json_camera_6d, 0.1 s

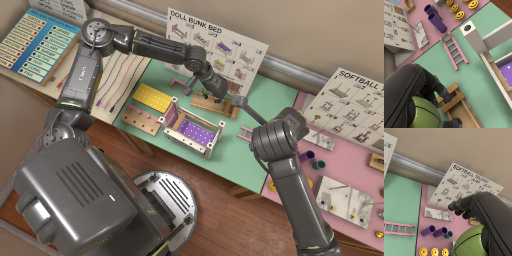R 216 7 651, 1 31 95, 75 -63 20, 96, tips 15 -12 123, 21 106 124, 4 106 125, -13 107 122, -28 104 102. L 76 -114 967, -13 25 96, -91 -40 -2, 15, tips 15 -26 124, 15 -68 125, 7 -43 74, -10 -40 66, -22 -40 59. Base. Camera 1829, -1 -31 -95
{"right": {"position": [0.216, 0.007, 0.651], "rotation": [-0.658, -0.714, 0.238, 0.753, -0.626, 0.201], "gripper": 0.096, "thumb": [0.015, -0.012, 0.123], "index": [0.021, 0.106, 0.124], "middle": [0.004, 0.106, 0.125], "ring": [-0.013, 0.107, 0.122], "little": [-0.028, 0.104, 0.102]}, "left": {"position": [0.076, -0.114, 0.967], "rotation": [-0.384, 0.880, -0.280, -0.914, -0.405, -0.016], "gripper": 0.015, "thumb": [0.015, -0.026, 0.124], "index": [0.015, -0.068, 0.125], "middle": [0.007, -0.043, 0.074], "ring": [-0.010, -0.040, 0.066], "little": [-0.022, -0.040, 0.059]}, "base": [0.000, 0.000, 0.000]}

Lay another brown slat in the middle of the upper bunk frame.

{"right": {"position": [0.216, 0.007, 0.651], "rotation": [-0.658, -0.715, 0.238, 0.753, -0.627, 0.200], "gripper": 0.096, "thumb": [0.015, -0.012, 0.123], "index": [0.021, 0.106, 0.124], "middle": [0.004, 0.106, 0.125], "ring": [-0.013, 0.107, 0.122], "little": [-0.028, 0.104, 0.102]}, "left": {"position": [0.116, -0.136, 0.996], "rotation": [-0.352, 0.893, -0.282, -0.933, -0.359, 0.026], "gripper": 0.015, "thumb": [0.015, -0.025, 0.124], "index": [0.015, -0.068, 0.125], "middle": [0.007, -0.044, 0.074], "ring": [-0.010, -0.040, 0.065], "little": [-0.021, -0.039, 0.059]}, "base": [0.000, 0.000, 0.000]}
